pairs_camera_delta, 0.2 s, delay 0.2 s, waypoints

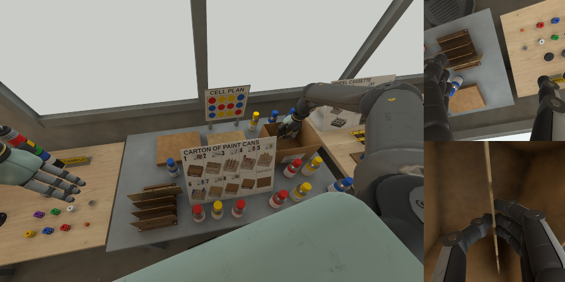R 409 -31 902, -5 56 83, -48 -74 47, 0, tips 0 -10 145, 23 7 147, 0 7 147, -23 7 147. L -450 125 445, 0 62 79, -98 -14 12, 126, tips 0 76 145, 23 -74 147, 0 -74 147, -23 -74 147. Base. Camera 804, 0 -61 -79

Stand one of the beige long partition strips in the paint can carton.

R: position x=+0 y=+4 z=+9 rotation rx=+0.3 ry=+7.5 rz=+9.8 grip=+1 thumb thumb_x=+0 thumb_y=+7 thumb_z=-3 index index_x=+0 index_y=-3 index_z=-1 middle middle_x=+0 middle_y=-3 middle_z=-1 ring ring_x=+0 ring_y=-3 ring_z=-1 | L: position x=+0 y=+0 z=+0 rotation rx=+0.1 ry=+0.1 rz=-0.1 | base forward=+0 left=+0 turn_left=+0.0
